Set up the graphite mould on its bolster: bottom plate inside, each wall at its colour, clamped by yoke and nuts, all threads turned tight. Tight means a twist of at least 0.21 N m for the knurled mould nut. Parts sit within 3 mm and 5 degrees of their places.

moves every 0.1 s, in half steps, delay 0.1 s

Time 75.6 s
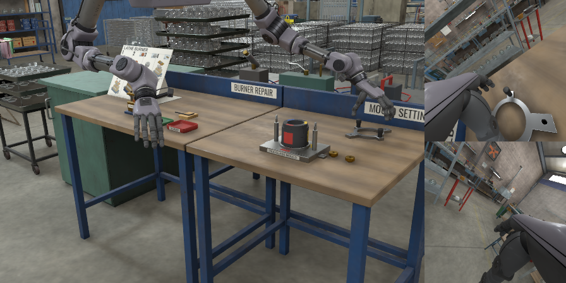C520 R458602540506596471521470407096t515488623i526605624m505606625r484606622l460602603e383543623 L647619643500600495424503565096t515520618i527385619m505383620r483383615l458388596e562541695

hold
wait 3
L498500500
hold
hold
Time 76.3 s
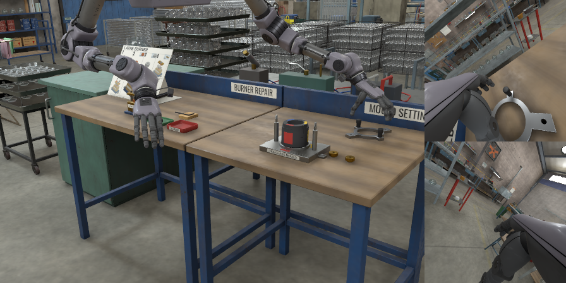C520 R458602540506596471521470407096t515488623i526605624m505606625r484606622l460602603e383543623 L647619643500600496424503565096t515523618i527384618m505383620r483383615l458388596e562541695

hold
L500522500
L500548500
L498562498500498500500
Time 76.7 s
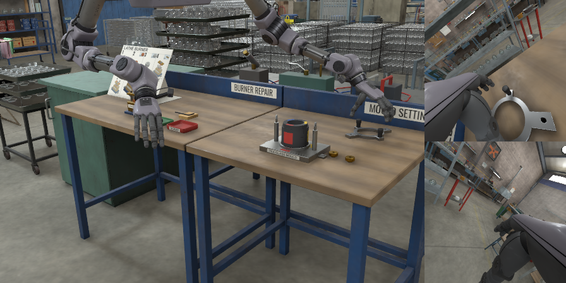C520 R458602540506595471521470407096t515488623i526605624m505606625r484606622l460602603e383543623 L647624643499600496424502565096t515523618i527384618m505383620r483383615l458388596e562543692

L500556498
L500544500
L500528500
L500518500
